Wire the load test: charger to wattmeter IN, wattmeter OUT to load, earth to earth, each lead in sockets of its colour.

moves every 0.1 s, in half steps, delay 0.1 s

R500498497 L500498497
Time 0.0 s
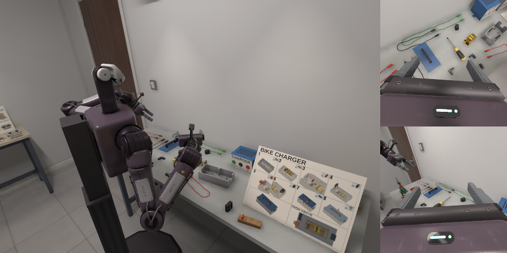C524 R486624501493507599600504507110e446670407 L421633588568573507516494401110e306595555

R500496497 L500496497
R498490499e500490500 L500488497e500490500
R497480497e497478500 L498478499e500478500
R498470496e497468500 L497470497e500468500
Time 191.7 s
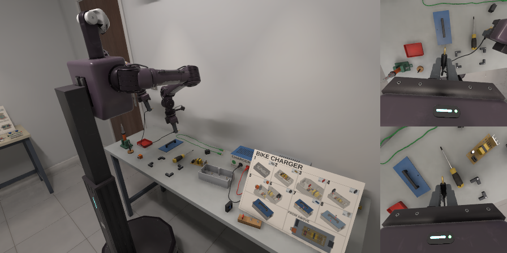C524 R462655572512599512540506408012e495552513 L417623597521597510559496420012e344529626

R572436462506470487500 L544524525507486492500
R572436462506470487500 L547514525507486492500
R571436464505472488500 L543504524505486491500
R568440464505474488500 L536500520504490493500
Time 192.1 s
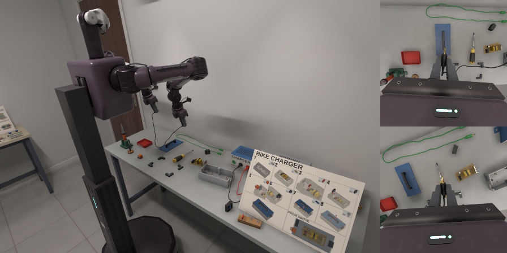C524 R478640564517597520560505421012e503541494 L428628603524596517568496427012e353532626

R555450470505478488500 L527498515504492495500
R540462479502484491500e501480450 L521496513504492495500
R523476488500490494500 L512496508
R508490497 L503498503
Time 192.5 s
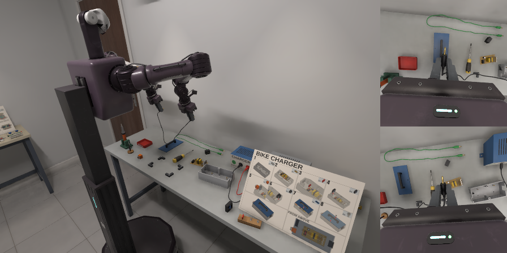C524 R491629557521594526573503432012e505535477 L435628607527594521573495432012e357533626

hold
R497498500501500498500
hold
hold
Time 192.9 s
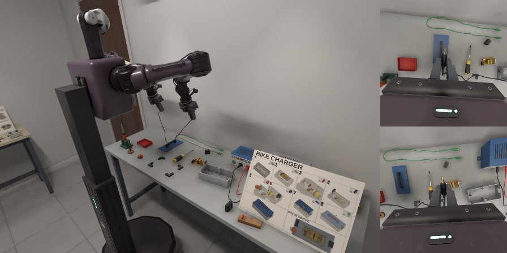C524 R493628557522594526575502433012e505535476 L436628608527594521573494432012e358533626

hold
L497498500
L494500500
L494500500
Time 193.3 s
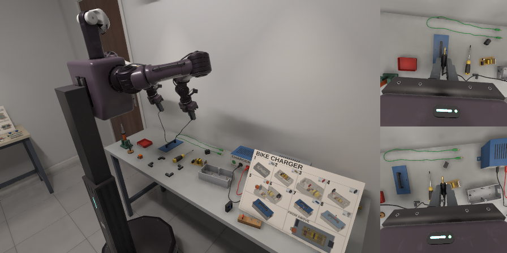C524 R493628557522594527575502433012e505535476 L436628608527594521573494432012e357533626

R496498499
R496498499
hold
hold
B500497500
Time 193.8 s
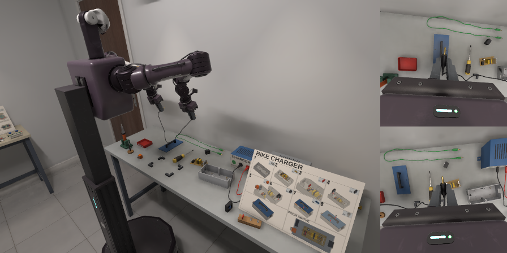C524 R492628557522594527575502433012e505535476 L435628608527594521573494432012e357533626

B501493500
B502488500
B503483499
B503478499
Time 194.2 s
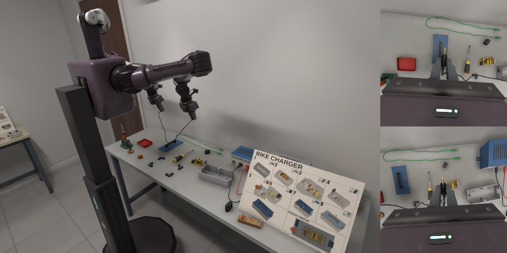C524 R494628556522594527575501433012e507535474 L437628607527594521573494432012e359533624

B504473499
B504468499
B505464499
B506461499
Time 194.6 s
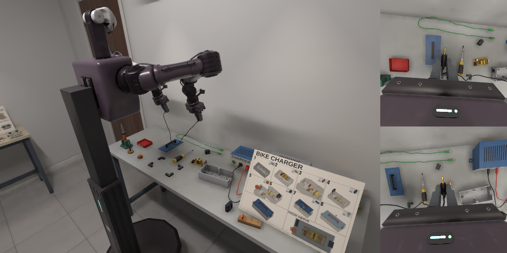C524 R504628549522594526574502433012e517535467 L448628600527594521573494432012e370533618

B506457498
B506453498
B507451498
B508448498
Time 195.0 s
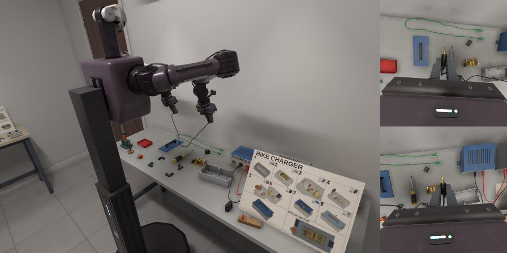C524 R521628538522594526574501433012e533535456 L464628589527594521573494432012e386533607

B508445498
B508442499
B508440498
B509439498
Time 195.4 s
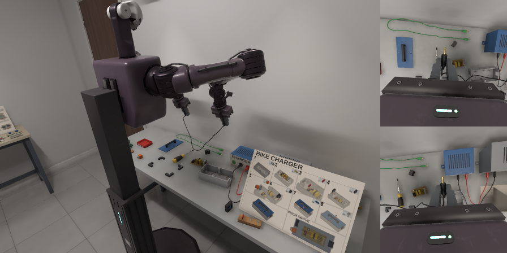C524 R541628523522594526574502432012e553535441 L485628574527594521572494431012e407533593

B509438498
B509437498
B508437498
B509438498
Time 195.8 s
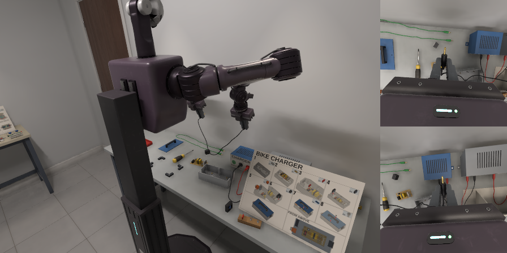C524 R565628506522594526573502432012e576535424 L509628558527594521572494431012e431533577

B509438498
B509438498
B508439498
L498498499 B508442498
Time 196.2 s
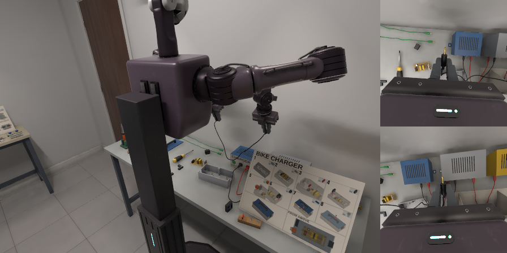C524 R589628489522594526573502432012e599535407 L533628541528594521572494430012e455533561

B508444498
B508446498
B507448498
B507452498
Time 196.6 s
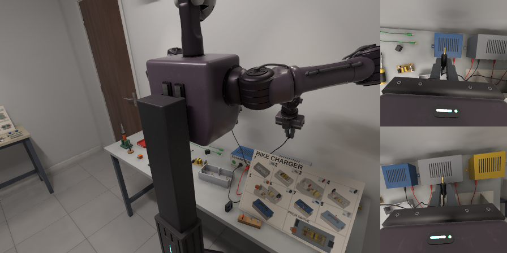C524 R610628473522594526572502431012e620535391 L555628525528594521571495430012e477533546

B507455499
B506459499
B505463499
B504467499
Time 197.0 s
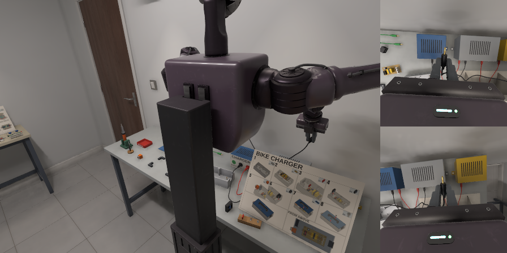C524 R627628460522594526572502431012e636535379 L572628513528594521571495430012e494533534

B504471499
B504476499
B503480499
B502485500
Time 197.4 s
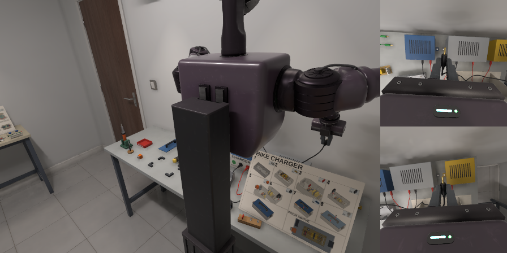C524 R638628452523594526572502431012e647535370 L583628505528594520571495429012e505533526

B501490500
hold
hold
hold
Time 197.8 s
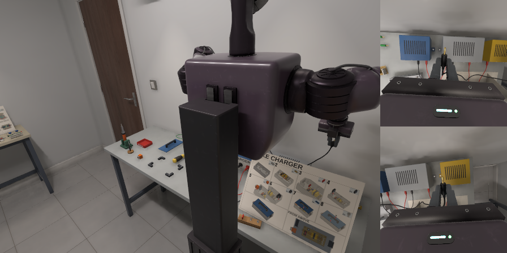C524 R642628449523594526572502430012e651535367 L587628502528594520571495429012e509533523

hold
hold
hold
hold
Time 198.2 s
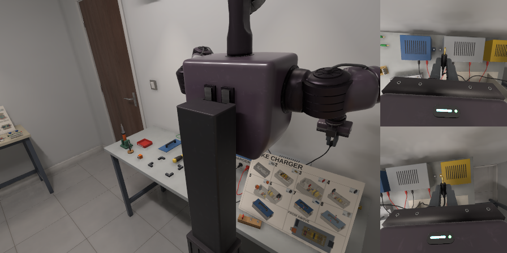C524 R641628450523594526572502430012e651535368 L586628503528594520571494429012e509533523

hold
hold
hold
hold
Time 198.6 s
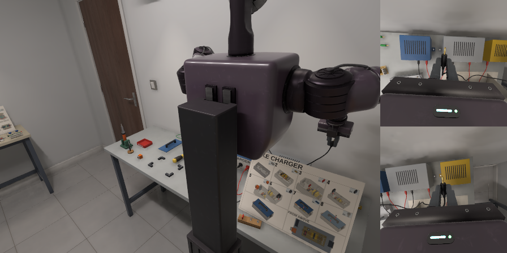C524 R642628449523594526572502430012e651535367 L587628502528594520571494429012e509533523

R500500497 L500500497
R508512491495498503500 L512508484497498503500
R517526483489498509500 L527516465495498509500
R522544474487498512500 L542528449494498513500
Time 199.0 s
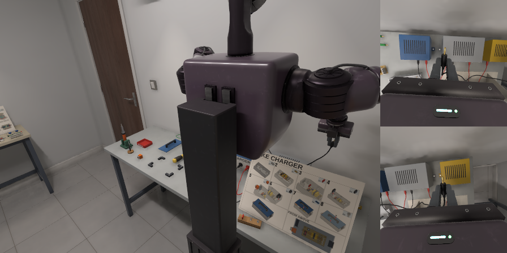C524 R642629449522595524572501431012e651535367 L588629501527594520571494430012e512534523

R523558467484496513500 L549536440493496515500
R514566465485496511500 L546546431490496515500
R504572464487498510500 L539554428491498513500
R492574467491500508500 L523564430492498512500
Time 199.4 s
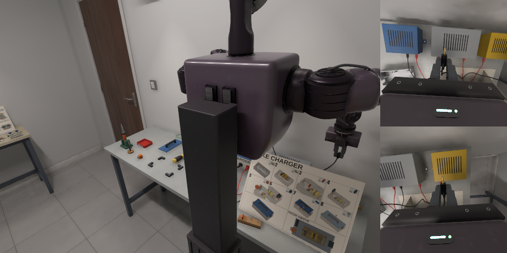C524 R647642442512598514574500432012e651539368 L598637488515598514573498432012e531539516

R483572467493500505500e501528511 L512570434492498509500e559544459
R481572467496500505500e500526513 L503576439492500506500
R482572469496500505500e498536511 L497578442493500505500
R484574470496500502500e496550507 L493580447493500505500
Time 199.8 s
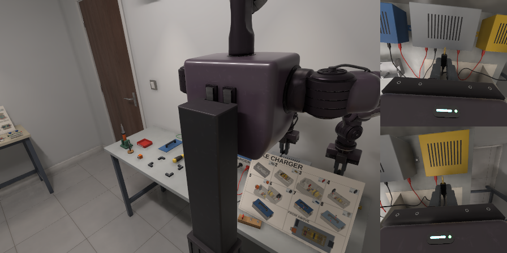C524 R645659435507599508574500433012e651546370 L602653473507599508574500432012e545549507

R484574473496500502500e495552506 L494580455495500503500
R487570478497500503500e495542512 L495576469496500502500
R490562487 L494570482
R492556493 L497566492
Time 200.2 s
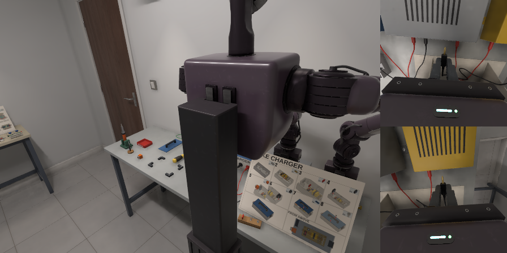C524 R643676429504600505574500432012e650556371 L602672464504600504574500433012e550562499

R495554496499500502500 L497566497500500500500
R497554497 L497566500
R498552499 L497564500
R497542500 L498552499
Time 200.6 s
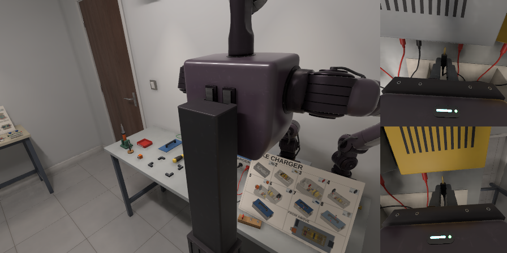C524 R642689428503600504574500433012e649563376 L602687462503600504574500433012e551571493

R496530499 L498538499e491538479
R498514499 L496520499
L494506500
R497496500
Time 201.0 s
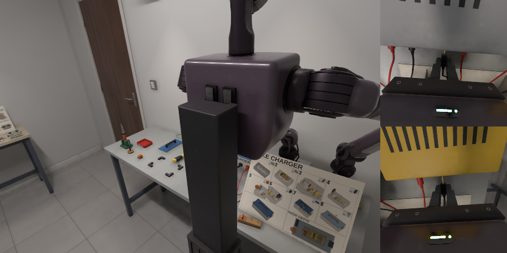C524 R642696428503600504574500433012e647568379 L602696462503600504574500433012e550579489

hold
hold
L499498502
R497498500 L499498504
L502496507498500499500
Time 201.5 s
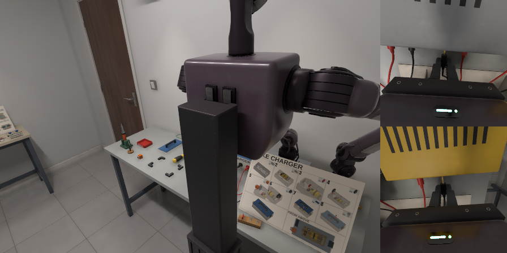C524 R642696428503600504574500433012e647568378 L602696462503600504574500433012e550579489

L503498508
L505498510
L503498508
L503498508
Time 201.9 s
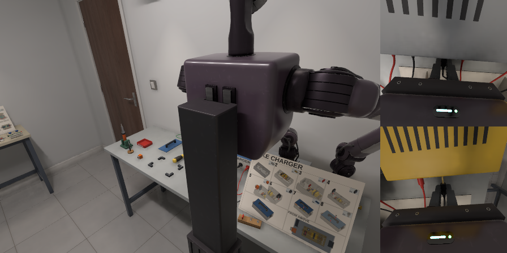C524 R642696428503600504574500433012e647568379 L603696464504600504574500433012e550579489

L505498507
L505498507
L503498508
L505498510500500500500
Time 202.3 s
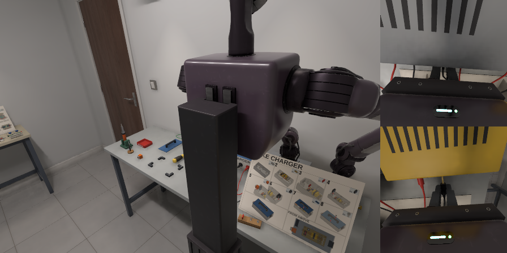C524 R642696428503600504574500433012e647568379 L605696466504600503574500433012e551578488

L506498511
L506498511
L506498511
L510498513
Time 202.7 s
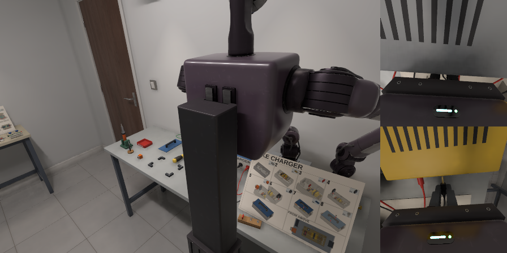C524 R642696428503600504574500433012e647568379 L606696467503600503574500432012e551578488

L511498515e499510492
L513500516e498512493
L513500519e501506493
L514498520e507500492
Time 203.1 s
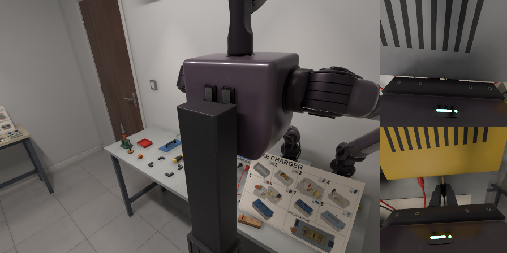C524 R642696428503600504574500433012e647568379 L607696468503600503574500433012e551580487

L517498523e508500491
L499500502500500500500e501500498
hold
hold
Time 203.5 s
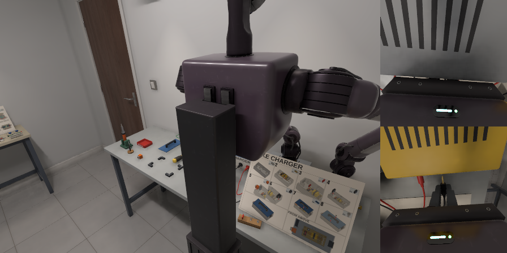C524 R642696428503600504574500433012e647568379 L607696468503600504574500433012e551580487

hold
hold
hold
hold
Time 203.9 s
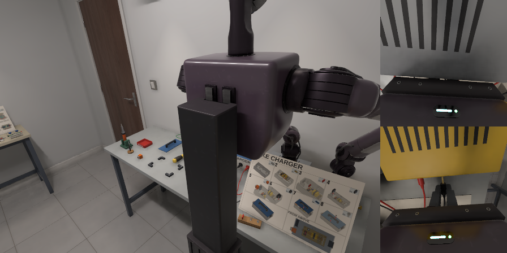C524 R642696428503600504574500433012e647568379 L607696468503600504574500433012e551580487

L497498500500500500500
hold
hold
hold
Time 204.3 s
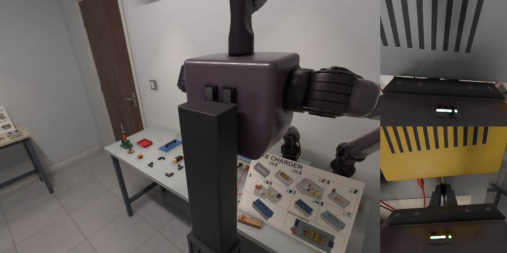C524 R642696428503600504574500433012e647568379 L607696468503600504574500433012e550580488

L497498500500500500516
R502498501
R505498504
R506498508
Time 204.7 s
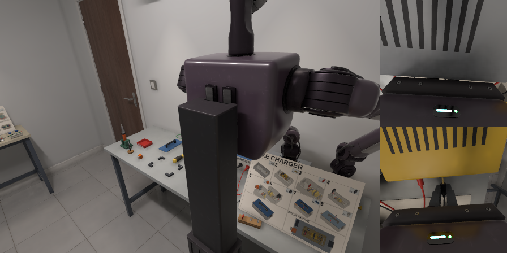C524 R642696428503600504574500433012e647568379 L607696468503600504574500433021e550580487

R505498510
R503498508
R505498507e497506503
R506498508e496512502
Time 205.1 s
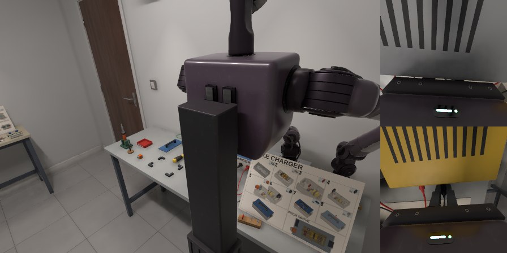C524 R644696430503600504574500433012e647568380 L607696468504600504574500433028e550580487

R505498507e496512502
R506498508e496508505
R506498508
R508498509
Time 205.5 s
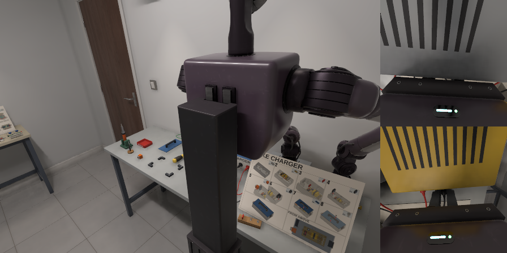C524 R645696432503600504574501433012e646570379 L607696468503600504574500433028e550580487

R508498509
R508498512
R511498515
R513500516
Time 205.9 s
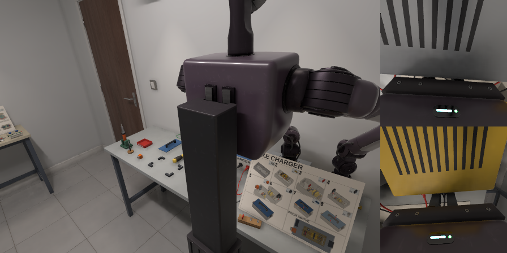C524 R646696433502600503574500433012e646570381 L607696468504600504574500433028e550580487

R514500517 L499500502
R514500517
R517500520
R520498523
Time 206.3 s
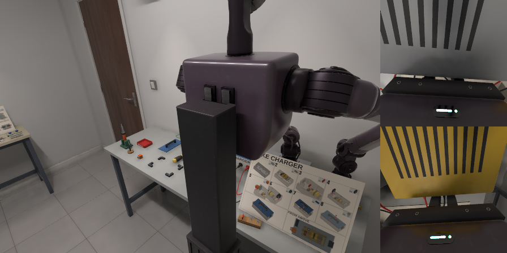C524 R647696433502600503574500433012e646570382 L606696468504600504574500433028e550580487

R500500503501500498500
R500500503503500497500
hold
hold
